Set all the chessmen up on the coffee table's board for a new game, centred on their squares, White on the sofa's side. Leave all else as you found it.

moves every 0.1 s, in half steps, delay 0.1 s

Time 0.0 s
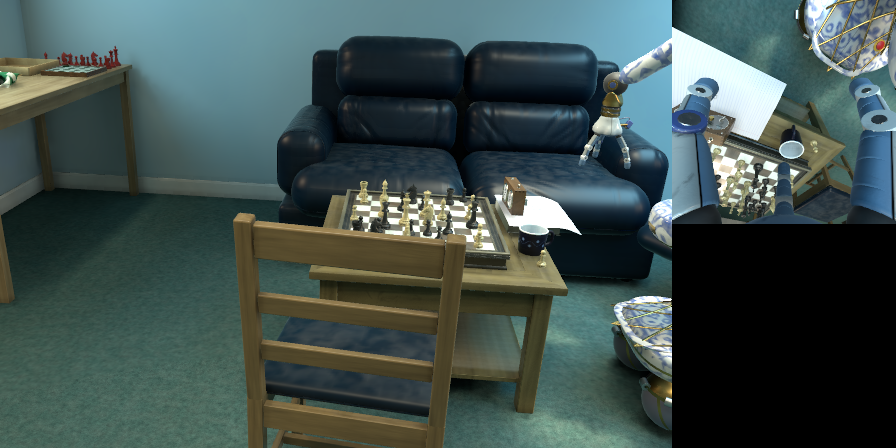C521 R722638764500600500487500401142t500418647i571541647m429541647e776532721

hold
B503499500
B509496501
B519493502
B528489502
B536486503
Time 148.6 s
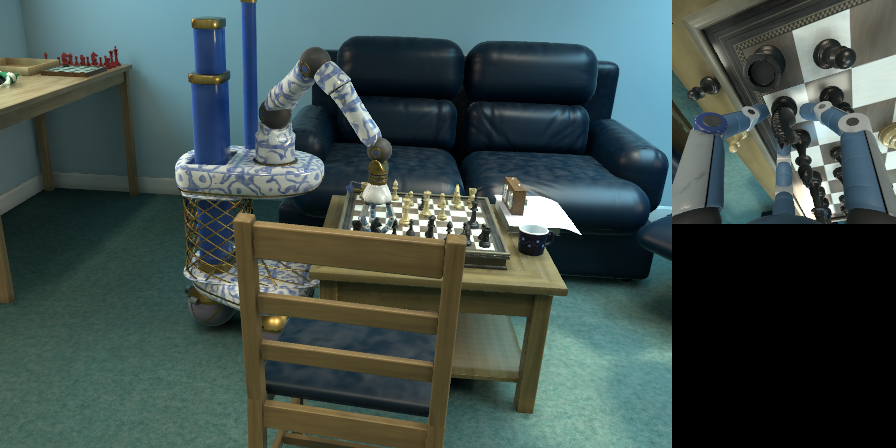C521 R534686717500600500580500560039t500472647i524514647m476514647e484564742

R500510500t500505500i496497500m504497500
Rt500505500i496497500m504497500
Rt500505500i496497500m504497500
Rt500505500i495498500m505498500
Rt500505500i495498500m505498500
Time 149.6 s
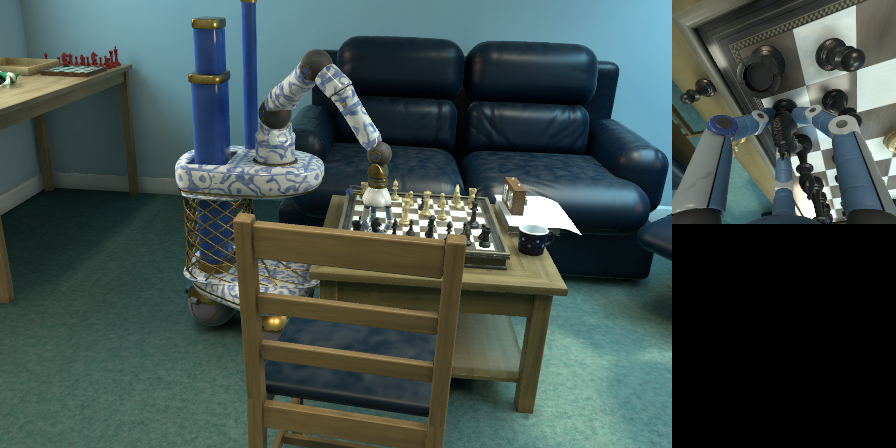C521 R534688717500600500580500560020t500482646i516509646m484509646e485565741

R500482500500496500500i491495496m510495495
R499470502500486500500
R501464503500470500500
R503468503500456500500
R504476501500448500500
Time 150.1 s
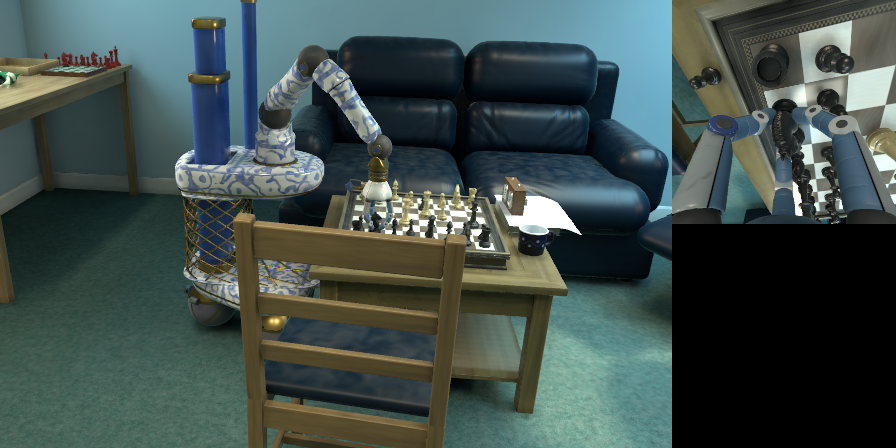C521 R534682718500600500570500571020t500483646i516509646m484509646e482563742

R504484501500446500500
R502488501500444500500e480504484
R503492503500444500500
R503500503500444500500
R503510503500452500500
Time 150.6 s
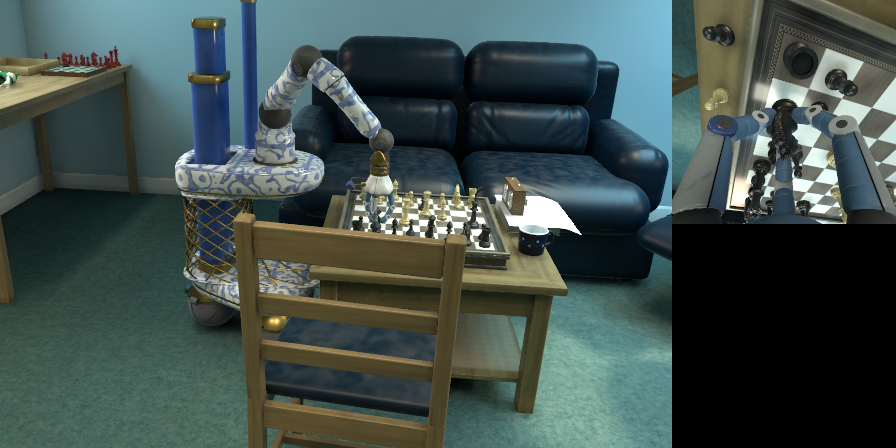C521 R535679718500600500527500596020t500483646i516509646m484509646e478562739

R501524503501468498500
R500528500501484498500
R500516500500494500500
hold
hold
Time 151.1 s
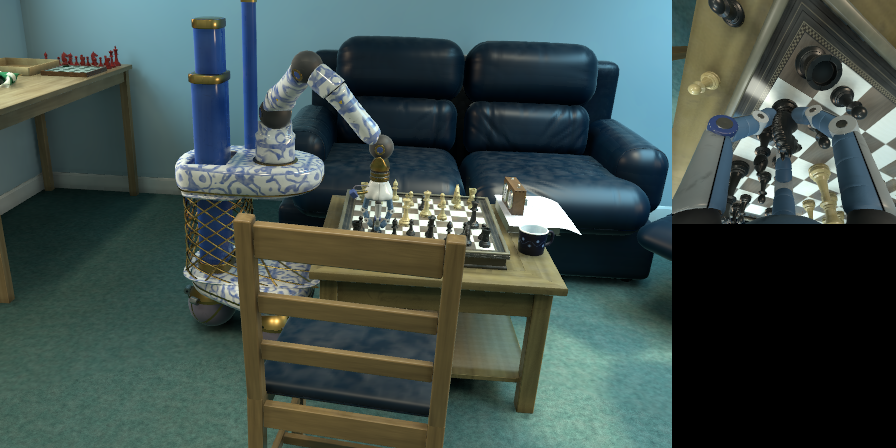C521 R536684719500600500506500600020t500483646i516509646m484509646e478566736

hold
R500510500
R500520500
R500524500
R501520503t500505498i493496497m507496497
R499514502t500502499i498499499m503499499
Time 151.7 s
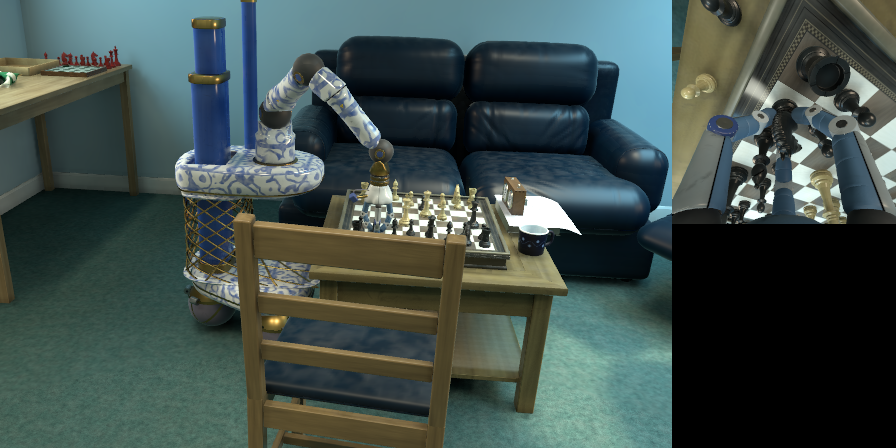C521 R535688719500600500506500600020t500483646i516509646m484509646e479568736

R500508500t500499500i501500500m499500500
Rt500499500i501501500m499501500
Rt500498500i502501500m498501500
Rt500497500i502501500m498501500
Rt500494500i505503500m495503500
Rt500493500i506504500m494504500
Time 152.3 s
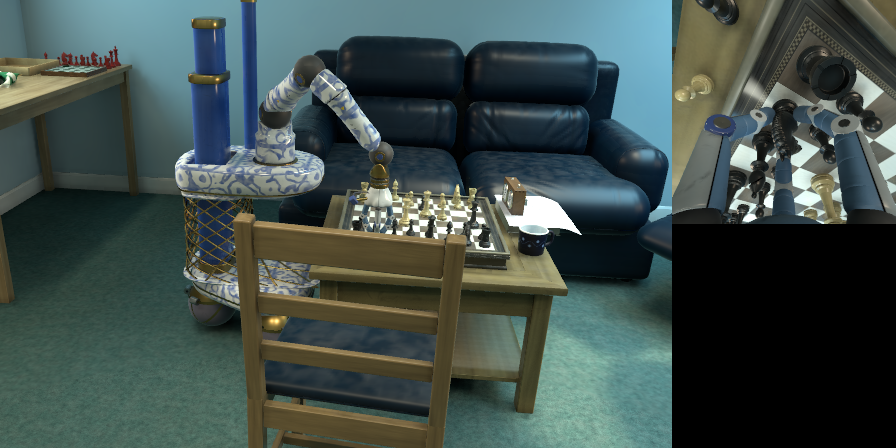C521 R536689719500600500506500600025t500480646i518510646m482510647e480569735

Rt500494500
hold
R500488500
R498470499
R494444500500498500500
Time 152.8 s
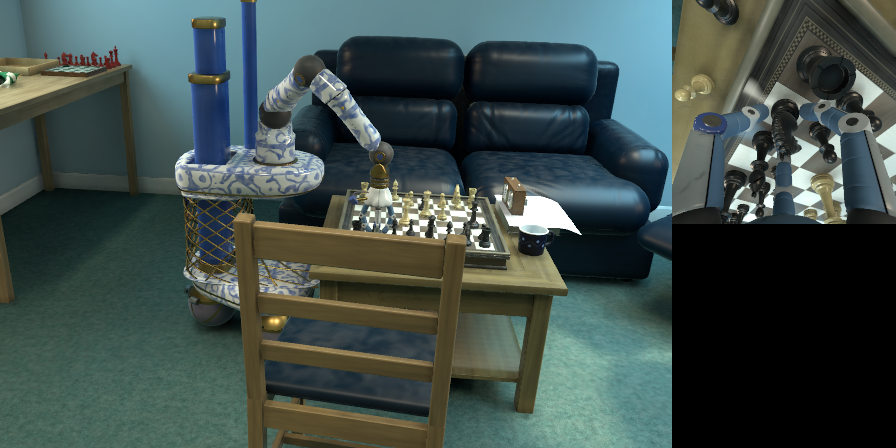C521 R536688719500600500506500600039t500472646i524514647m476514647e480569735

R487420500500496500500
R466428500500488500500i499500500
R437462503500480500500
R430496504502478501500
R441514504502482501500
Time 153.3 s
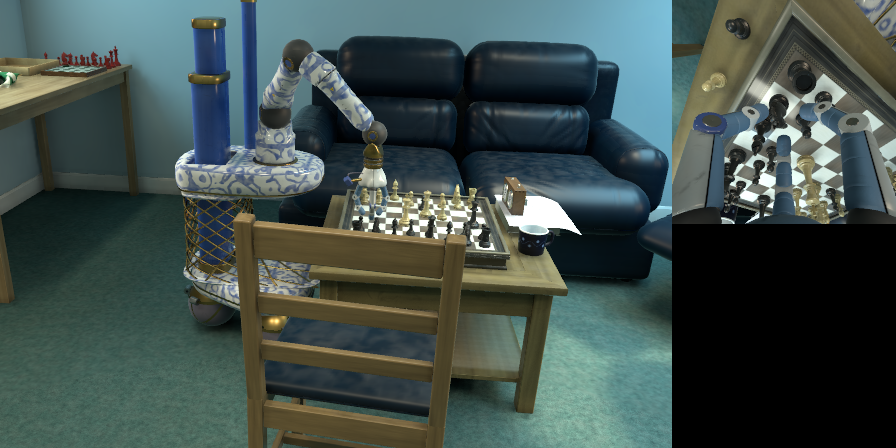C521 R528673719500600499498501600039t500472646i524514647m476514647e470558740

R463514502502488501500
R483506500
hold
hold
R500502500
R500514500
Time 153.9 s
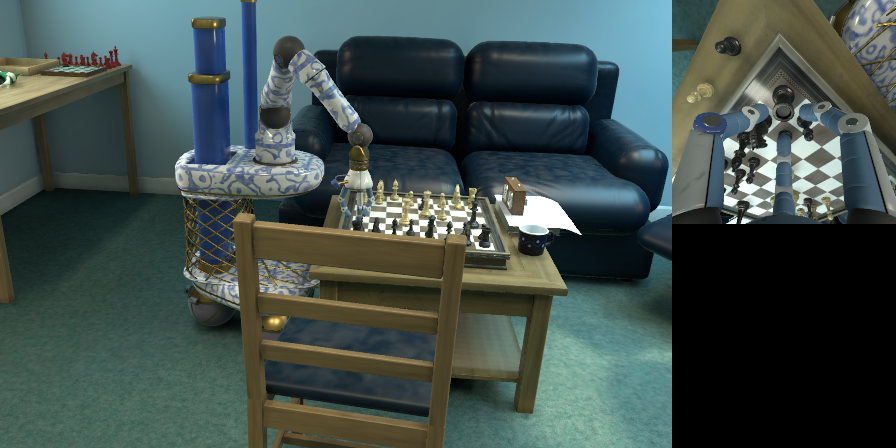C521 R519676719500600500489500599039t500472646i524514646m476514647e464556740

R501524498
R503526499
R500522500t500502500i498498500m503499500
R500516500t500504500i496497500m505498500
R500512500t500504500
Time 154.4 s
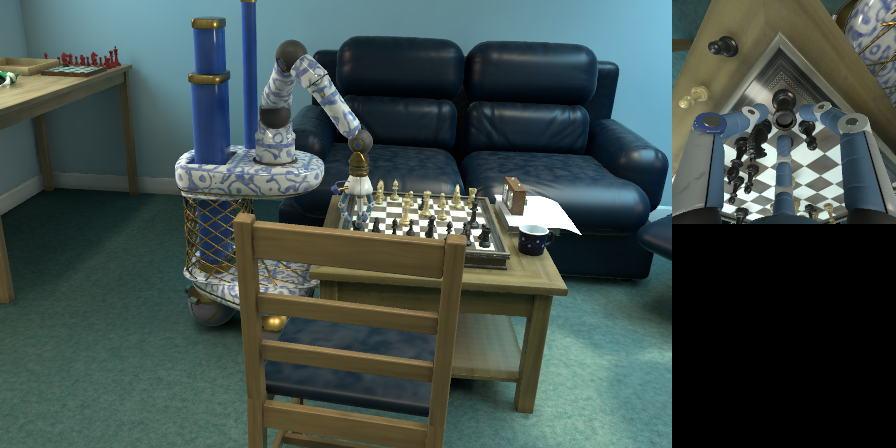C521 R519681719500600501489499599038t500473646i523514647m476514647e466559738

Rt500504500i496498500m504497500
Rt500504500i496498500m504497500
Rt500504500i496498500m504497500
Rt500504500i496498500m505497500
Rt500501500i498499499m502499499
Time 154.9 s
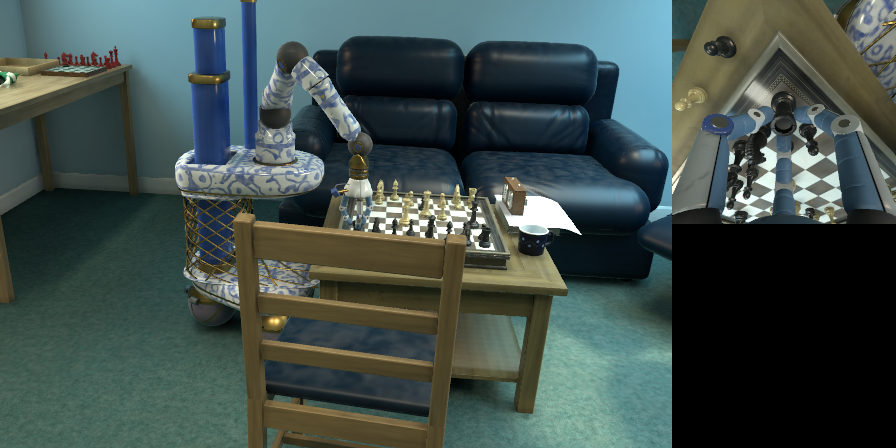C521 R519682719500600500489500599025t500479647i518510647m483510647e467560737

Rt500504498i494497497m506497497
R500500500500498500500t500507496i490494494m510494494
R502494501500494500500i490494495
R504490501500490500500
R507494505498480499500i491495496m509495496
